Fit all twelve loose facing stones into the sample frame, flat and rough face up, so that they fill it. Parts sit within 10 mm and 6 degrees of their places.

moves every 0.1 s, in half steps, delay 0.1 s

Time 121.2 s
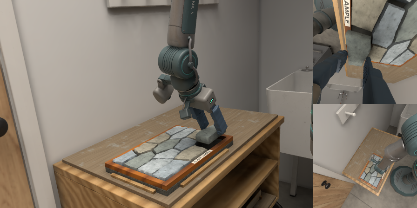C515 R533579457531585542428492569046e540434426

R503510500
R500506500
R499502499
R499500499
R501500499501500501500
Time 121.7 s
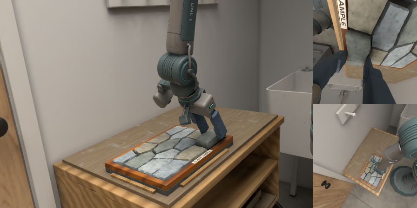C515 R532582457532584543428492569046e539436426

R503502500504500504500
R504504498506500505500
R504504498505498507500
R506502500503498505500
R504500501503500503500
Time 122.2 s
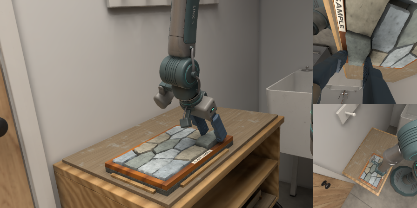C515 R533584457528584547428486568046e538437424

hold
hold
hold
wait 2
R504496501
hold
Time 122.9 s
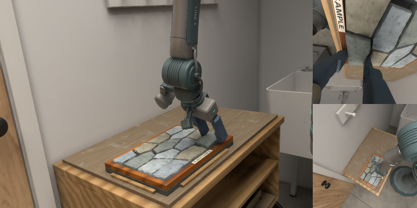C515 R533584457528583547428485568046e538438424

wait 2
R503496500500500500510
R503496500500500500507
R503492500
R503484500
R501464496
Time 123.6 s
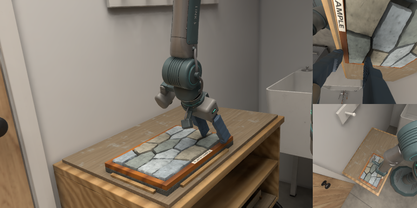C515 R533583457528583547428485568054e539436424

R499442492500500500522
R495420485
R490406478
R486398473
R485398469
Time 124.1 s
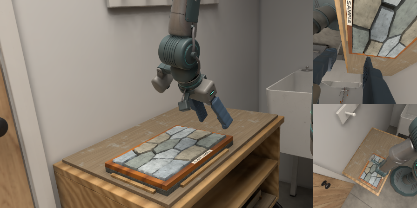C515 R531566453527584547428485568076e548421420

R485410471
R487428476
R493454484
R497476492
R501490498
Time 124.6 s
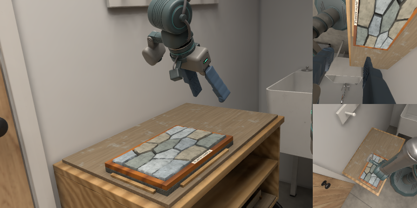C515 R527548447528584548428485568076e556411416

R501494498
hold
hold
hold
hold
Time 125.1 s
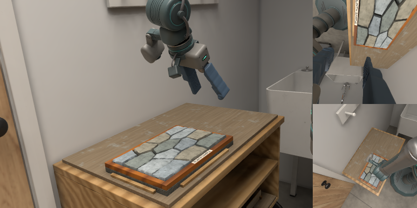C515 R527547447528583548428485568076e556411416

hold
hold
hold
hold
hold
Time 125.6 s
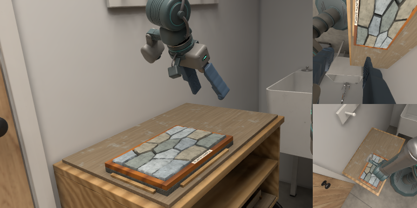C515 R527547447528583548428485568076e556411416

hold
hold
hold
hold
hold
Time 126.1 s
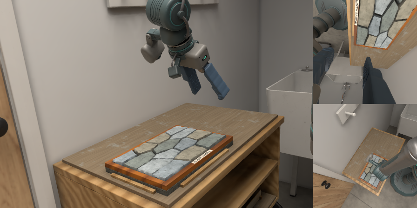C515 R527547447528583548428485568076e556411416

done
